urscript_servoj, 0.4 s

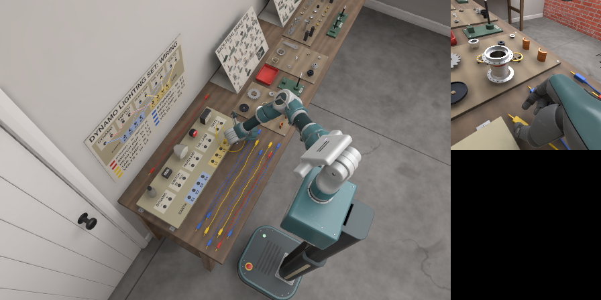R joints 68 43 -119 77 -121 89 26, 464 -414 -3, 31 -44 -84, -81 -59 1, 13, tips 15 27 124, 15 66 126, 6 43 74, -10 40 66, -21 39 59. Torso joints 879. Base. Camera 161 444 1482, 21 -41 -89, -87 -49 2
servoj([1.1924, 0.7579, -2.0698, 1.3421, -2.1132, 1.5494, 0.4528])
rq_move(221)
set_thumb([0.015, 0.027, 0.124])
set_index([0.015, 0.066, 0.126])
set_middle([0.006, 0.043, 0.074])
set_ring([-0.010, 0.040, 0.066])
set_little([-0.021, 0.039, 0.059])
set_torso([0.879])
set_base([0.000, 0.000, 0.0000])

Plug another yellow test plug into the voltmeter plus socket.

servoj([1.1624, 0.7262, -2.0484, 1.2732, -2.0738, 1.5494, 0.4652])
rq_move(222)
set_thumb([0.015, 0.026, 0.124])
set_index([0.015, 0.066, 0.125])
set_middle([0.006, 0.044, 0.074])
